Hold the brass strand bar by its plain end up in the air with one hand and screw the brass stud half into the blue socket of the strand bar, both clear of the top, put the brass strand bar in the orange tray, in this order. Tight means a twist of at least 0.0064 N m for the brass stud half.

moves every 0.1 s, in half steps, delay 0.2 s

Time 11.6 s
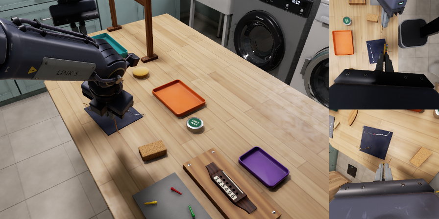C541 R464616377486590542583534455004e440521298 L448590407517593467411500455004e383517373

R526446421526528535500 L558496420
R526446421525526537500 L558498420
R524446424524524539500 L556498421
R522446428524522539500 L556500421
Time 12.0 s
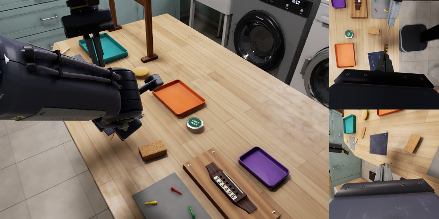C541 R470604361477575562560561448004e453510275 L460589391517593467411500455004e387514367

R518454444520518534500 L554500425
R513462464516514529500 L548498431
R504472493512508520500 L536498449
R498480515508506514500 L524498465
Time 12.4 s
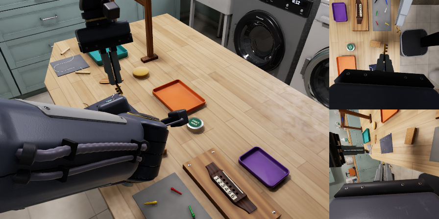C541 R475594347471556577532582453004e461507255 L472589374517593467411500455004e394514361

R493490533 L511498485
R492496539501502503500 L500498496
R495498538
R497498530
